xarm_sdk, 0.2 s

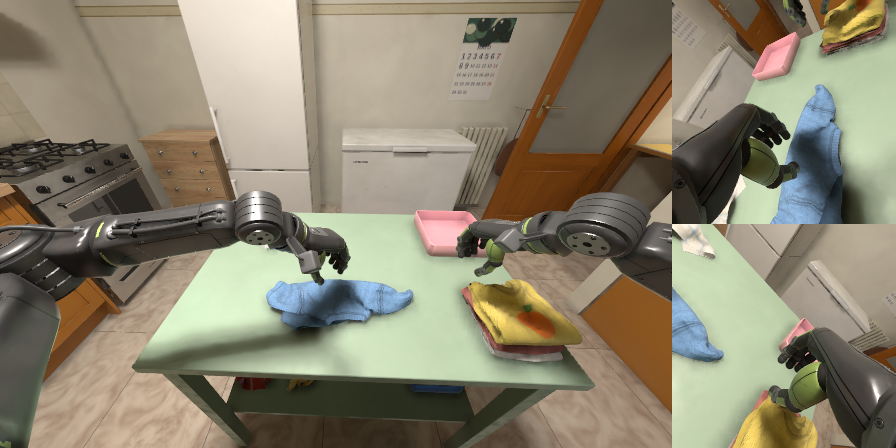R 464 -284 958, 10 1 -99, 97 24 10, 35, tips 15 22 124, 21 72 125, 4 72 126, -12 72 122, -28 74 110. L 445 23 933, 4 -4 -100, -64 76 -6, 34, tips 15 -22 124, 21 -71 125, 4 -72 125, -12 -72 122, -28 -74 109. Base. Camera 109 1 1308, 81 2 -58, 2 -100 0
right.set_servo_cartesian([463.9, -284.2, 958.0, 174.0, 0.8, 103.7])
right.set_gripper_position(307)
right.move_thumb(15.0, 21.9, 124.0)
right.move_index(21.2, 71.6, 125.1)
right.move_middle(3.6, 71.6, 125.5)
right.move_ring(-12.2, 72.0, 121.9)
right.move_little(-27.9, 74.2, 109.6)
left.set_servo_cartesian([444.9, 22.6, 933.0, -176.5, 0.2, -139.8])
left.set_gripper_position(305)
left.move_thumb(15.1, -21.9, 124.1)
left.move_index(21.1, -71.1, 125.1)
left.move_middle(3.7, -71.5, 124.7)
left.move_ring(-12.5, -71.7, 121.6)
left.move_little(-27.7, -73.6, 109.0)
base.move(0.0, 0.0, 0.0)

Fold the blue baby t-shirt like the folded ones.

right.set_servo_cartesian([460.0, -270.1, 948.1, 174.9, 0.5, 103.7])
right.set_gripper_position(308)
right.move_thumb(14.9, 22.0, 124.0)
right.move_index(21.3, 71.9, 125.2)
right.move_middle(3.6, 71.7, 125.6)
right.move_ring(-12.2, 72.2, 121.9)
right.move_little(-27.8, 74.3, 109.5)
left.set_servo_cartesian([439.8, 61.8, 930.3, -177.2, 0.2, -131.8])
left.set_gripper_position(304)
left.move_thumb(15.1, -21.4, 124.0)
left.move_index(21.1, -71.5, 125.0)
left.move_middle(3.3, -71.9, 124.5)
left.move_ring(-12.6, -71.3, 121.8)
left.move_little(-27.9, -72.9, 109.2)
